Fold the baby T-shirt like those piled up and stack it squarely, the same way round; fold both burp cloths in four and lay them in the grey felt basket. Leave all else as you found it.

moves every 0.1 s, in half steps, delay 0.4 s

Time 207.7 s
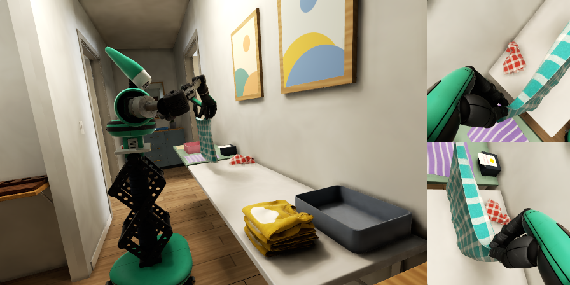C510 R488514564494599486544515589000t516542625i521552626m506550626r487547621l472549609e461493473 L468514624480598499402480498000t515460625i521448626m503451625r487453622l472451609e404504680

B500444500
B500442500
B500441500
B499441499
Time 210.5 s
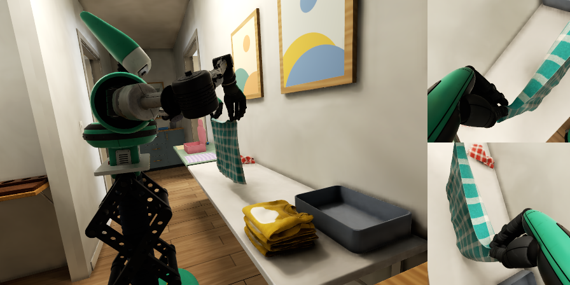C510 R517514467494599486544515589000t516542625i521552626m506550626r487547621l472549609e491493376 L498514527479598500402479498000t515460625i521448626m503451625r487453622l472451609e435504583

hold
hold
R492506498497500501500 L492506498499500502500
R483514495 L483516495501500504500e489494509
R477524493497500503500 L477526493500500506500e481490513
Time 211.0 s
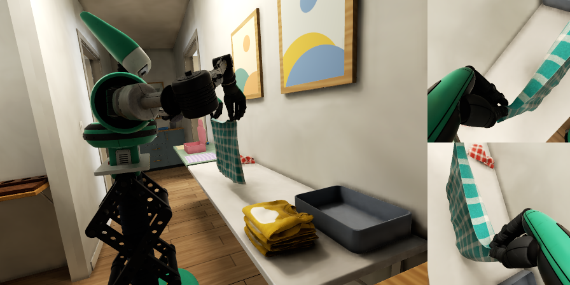C510 R517514467494599486544515589000t516542625i521552626m506550626r487547621l472549609e491493376 L498514528480598500402480498000t515460625i521448626m503451625r487453622l472451609e435504583

R477532493497500503500 L477532493e480498510
R487538496497500501500 L487538496499502504500
R496544499497500501500 L496544499
R506542502 L506542502
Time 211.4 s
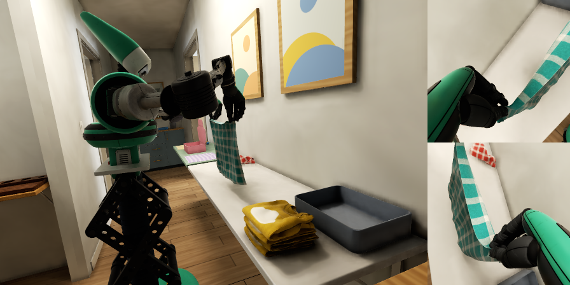C510 R516516467494599485544516589000t516542625i521552626m506550626r487547621l472549609e491493375 L496516527478598500402478498000t515460625i521448626m503451625r487453622l472451609e434503584

R510540503 L510540503
R517530505 L517530505
R527522507 L527520509
R536516512 L536516512
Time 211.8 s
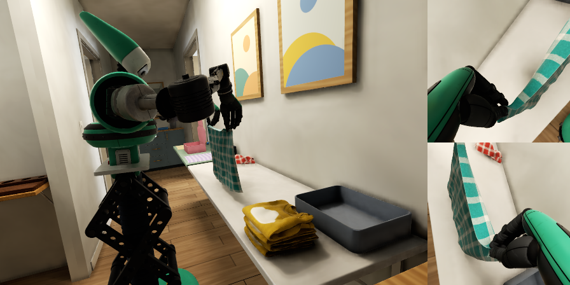C510 R512524466492598483543519588000t516542625i521552626m506550626r487547621l472549609e489496373 L493524526475597499403475499000t515460625i521448626m503451625r487453622l472451609e430505585

R544514514 L544516514
R546514515 L547516517
R546516515 L545516517
R542518513 L539516515
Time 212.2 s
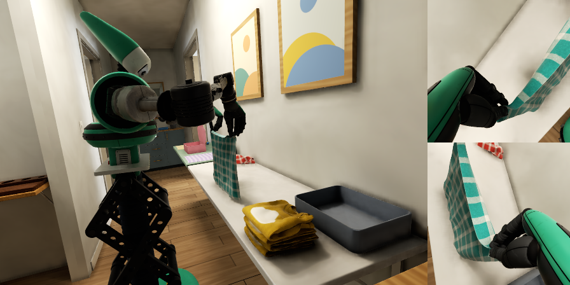C510 R516531467492598483543519588000t516542625i521553626m506550626r487547621l472549609e490498374 L497531527475597499403475499000t515460625i521448626m503451625r487453622l472451609e429508585

R538518512 L538518512
R536520512 L536520512501498498500
R536520512 L536520512501498496500
R536522512501500498500 L536522512
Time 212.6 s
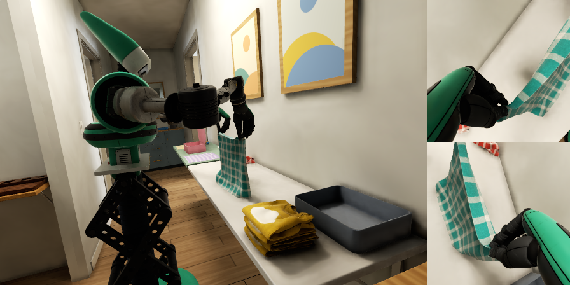C510 R526534470491598483543519588000t516542625i521553626m506550626r487547621l472549609e493500379 L507534531475597499403475499000t515460625i521448626m503451625r487453622l472451609e433509583

R536522512e507504517 L536524512
R536524512503500499500e507502517 L536524514501500498500
R534522511 L534522513
R534524511 L534522511501500496500
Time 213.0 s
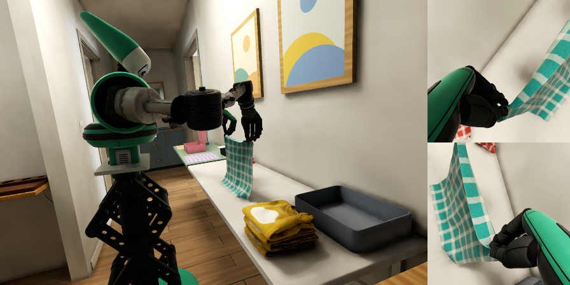C510 R535539473491598483543519588000t516542625i521553626m506550626r487547621l472549609e495502384 L515539533476597499403476498000t515460625i521448626m503451625r487453622l472451609e436510580

R534524511501500498500 L534524511
R534524511 L534526511
R534524511503500499500 L534526513499500497500
R534526511 L532524510499500496500
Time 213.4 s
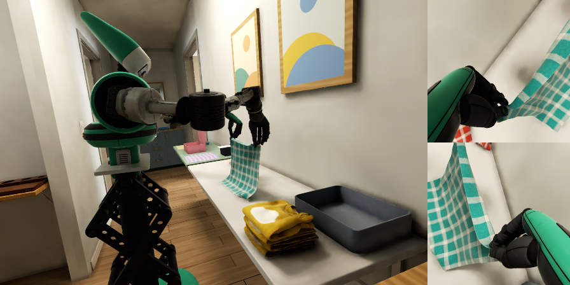C510 R543544476492598484543518588000t516542625i521553626m506550626r487547621l472549609e497503389 L523544536476597500403476498000t515460625i521448626m503451625r487453622l472451609e439512577

R532526510 L532524510
R532526510501500496500 L532526510
R532526510 L532528512501500498500
R533526508 L532528510501500496500
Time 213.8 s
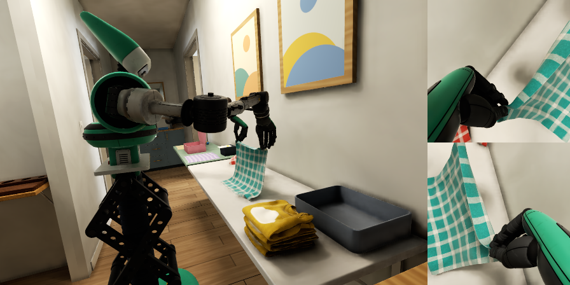C510 R550550478492599485543517589000t516542625i521553626m506550626r487547621l472549609e498506394 L531550538477597499403477498000t515460625i521448626m503451625r487453622l472451609e442513574

R532526510503500499500 L532528510
R532528510 L532528512
R530528510 L530528512501500496500
R530528510501500498500 L530528510
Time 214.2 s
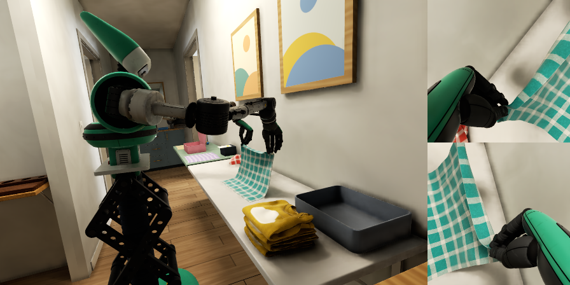C510 R558556481493599486543516589000t516542625i521553626m506550626r487547621l472549609e500508400 L538556541479598499402479498000t515460625i521448626m503451625r487453622l472451609e446515571

R530528510 L529528509
R525522508501500498500 L525522508499500497500
R517516505 L517516507
R510508501 L507508504501500498500
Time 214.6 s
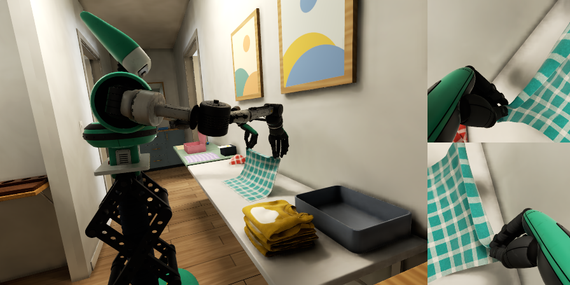C510 R565562483493599487543515589000t516542625i521553626m506550626r487547621l472549609e500510408 L545562543480598500402480498000t515460625i521448626m503451625r487453622l472451609e449516566

R502502501501500498500
hold
hold
hold
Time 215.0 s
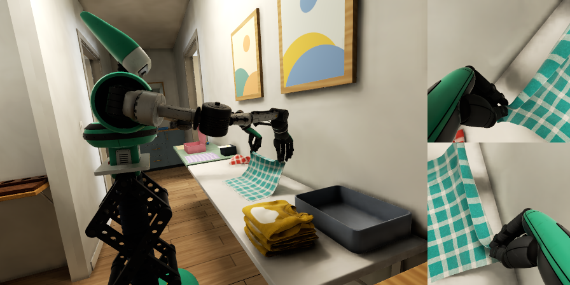C510 R570567485493599487543514589000t516542625i521553626m506550626r487547621l472549609e501511415 L551567545481598499402481499000t515460625i521448626m503451625r487453622l472451609e452516562

L500500500
hold
R501506498503500499500 L499506497501498496500
R499514496505498497500 L496514494500498494500
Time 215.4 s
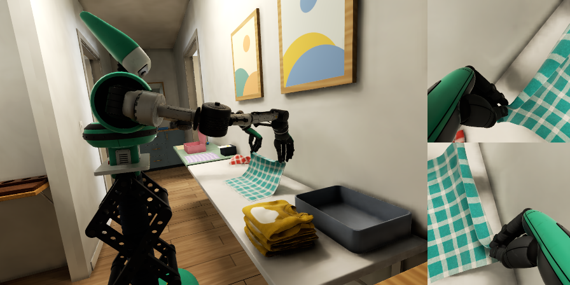C510 R570568485494599488543514589000t516542625i521553626m506550626r487547621l472549609e500511415 L551568545482598500402482498000t515460625i521448626m503451625r487453622l472451609e453516561

R498524493505498497500 L490524493500498494500
R496530492507498498500 L485528493501496492500
R494528492507496498500 L482528490499496489500
R490522493505496497500 L480522489499496491500
R483518493505498497500e495508469 L476518488500496494500
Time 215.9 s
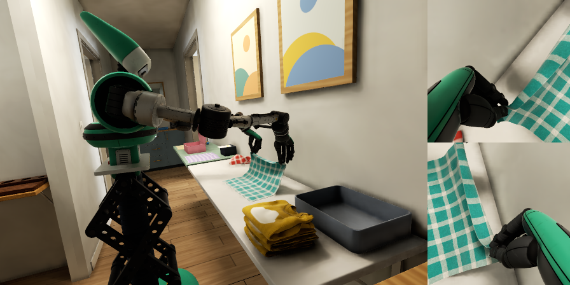C510 R570570485495599490543511590000t516542625i521553626m506550626r487547621l472549609e500512414 L550570544485599500401485497000t515460625i521448626m503451625r487453622l472451609e451518562

R478514489505498497500 L470514488500498494500
R471512486504498499500 L469512486500500494500
R466512487504498499500 L467510485500498494500
R467512485504498499500 L464512486499498496500
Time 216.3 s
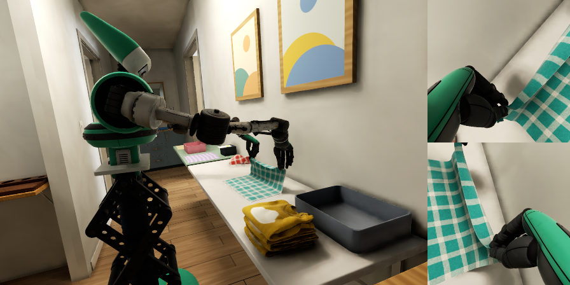C510 R569576483497600494541507591000t516542625i521552626m506550626r487547621l472549609e499516411 L547576542491600499401491494000t515460625i521448626m503451625r487453622l472451609e446522566

R467512485504500499500 L466512487499500496500e473504519
R468512488503500499500 L469512486501500496500
R468516488503498499500 L469514486501498496500
R471516486504498499500 L468516488499498496500
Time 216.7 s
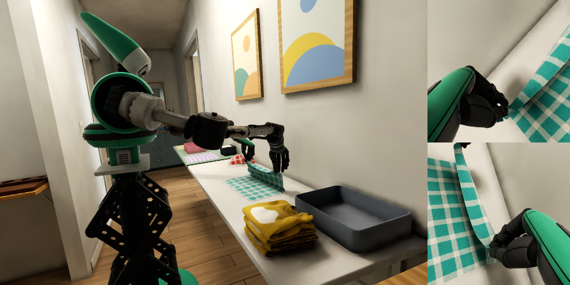C510 R563579481499600497540503592000t516541625i521552626m506550626r487547621l472549609e497518402 L540578539496600500400496493000t515460625i521448626m503451625r487453622l472451609e439526570

R471514486504500499500 L470514488499500496500
R471514486504500499500 L470514488499500496500
R471516486504498499500 L471516486501498496500
R471518486504498499500 L470516488501498496500
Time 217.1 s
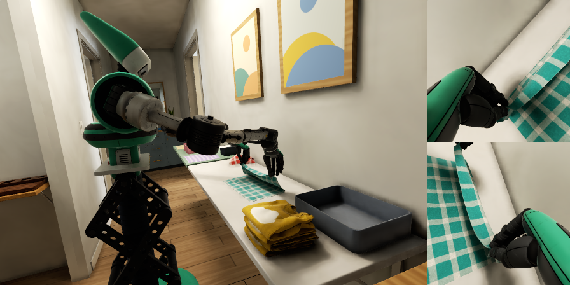C510 R556582478500600500539500592000t516541625i521552626m506550626r487547621l472549609e494520394 L533582537500600500400500492000t515460625i521448626m503451625r487453622l472451609e434528573

R470518488504500499500 L470518488499500496500
R470518488504500499500 L472518489499500496500
R472518489 L472518489501498496500
R474520490503500499500 L473520487
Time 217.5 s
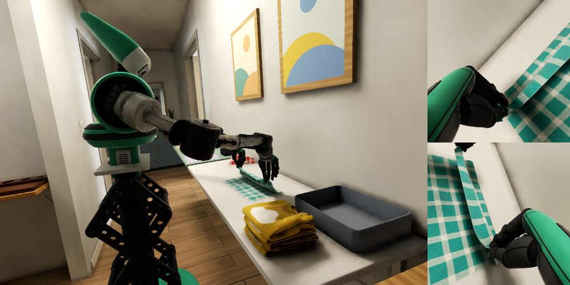C510 R550585475501600503538497592000t516541625i521552626m506550626r487547621l472549609e490522387 L527585534503600501400503491000t515460625i521448626m503451625r487453622l472451609e428530575

R475522488503500499500 L474522490501498498500
R474522490504500499500 L474522490499500496500
R474522490 L474522490
R476522490503500499500 L476522490501498498500
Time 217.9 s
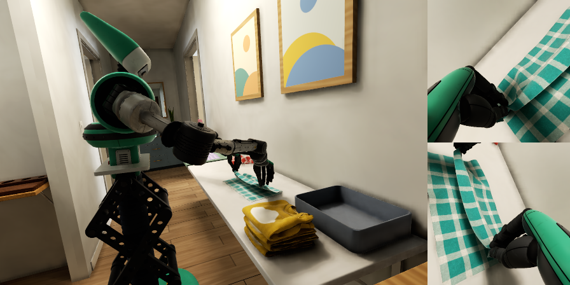C510 R544589472502600506538494592000t516541625i521552626m506550626r487547621l472549609e486523382 L521589532507600501401507490000t515461625i521448626m503451625r487453622l472451609e423532576

R476522490503500499500 L475524492501498498500e487506500
R482518492 L480520491e489504503
R487514496 L487514494501500498500e492504499
R494508498 L494506498
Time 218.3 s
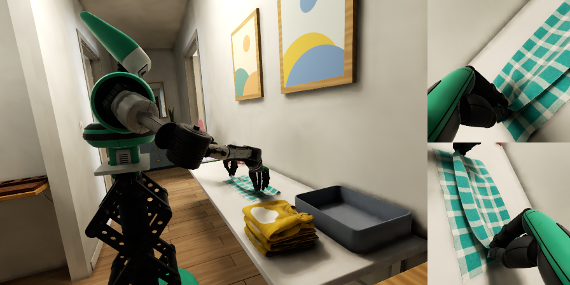C510 R538594470503600508538492592000t516541625i521552626m506550626r487547621l472549609e483524378 L515594529509600501401509490000t515461625i521448626m503451625r487453622l472451609e419535576

R498502499 L498500499
hold
hold
hold
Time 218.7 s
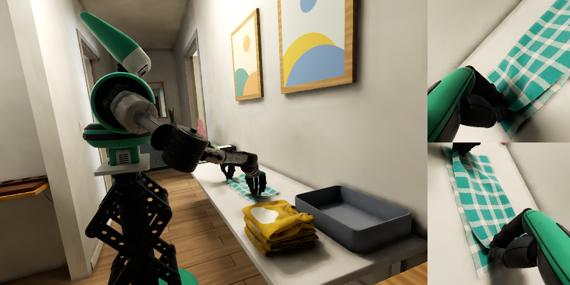C510 R535598469504600509538491592000t516541625i521552626m506550626r487547621l472549609e481525376 L512598528510599501401510489000t515461625i521448626m503451625r487453622l472451609e416536576

hold
R499500497 L499502497
R497502495503500499500 L497502497
R496502494 L495504496
R495502496500500500500 L496504494
R497502497 L496502494
R497502497 L496502494
hold
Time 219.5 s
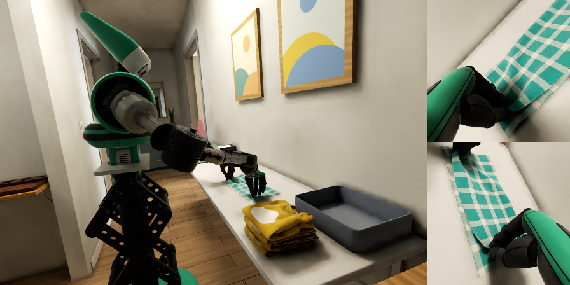C510 R534598468504599509538490592000t516541625i521552626m506550626r487547621l472549609e480525375 L511598527510599501401510489000t515461625i521448626m503451625r487453622l472451609e416536576

R498500499
hold
hold
Rt505538478 Lt505460478i497525487r500499500
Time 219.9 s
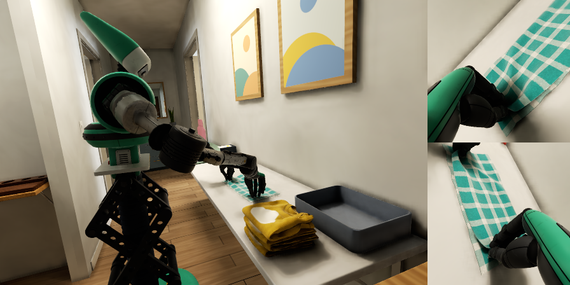C510 R534599467504599509538490592000t516541625i521552626m506550626r487547621l472549609e480525374 L511599526510599501401510489000t515461625i521448626m503451625r487453622l472451609e415537576

Rt503527486i499487493m499496496r499506501l499506501 Lt504472486i498516493m502503497r500494501l499495501
R500498500t500502497i500504499m498510500r499514501l498514501 L500498500t501497497i500495500m500488500r500487501l498485501
Rt499483500i499512499m499516500r500517500l499521501 Lt500515500i500484500m500480500r499480500l500479500
Rt499480500i499517500m500514500r500519500l501516500 Lt500518500i499482500m501482500r500484500
Rt500481501i499515500m500513500r501511499l501508499 Lt500518501i499484499m501488500r501492499l501493499
Rt500493500i500507500m500507500r501506500l501505499 Lt500507500i500494499r501495499l501496499
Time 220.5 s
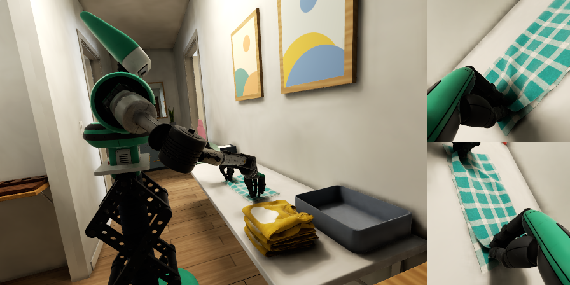C510 R533599467504599509538490592000t516541625i522553626m505550625r487548622l472550609e480525374 L510599526510599501401510489000t515460625i522448626m503451625r487452622l472450610e415537576

Rl501503499 Lt500501500m500499500
Rr500501500 Lr500497500l501497500
L499498502
R500498500
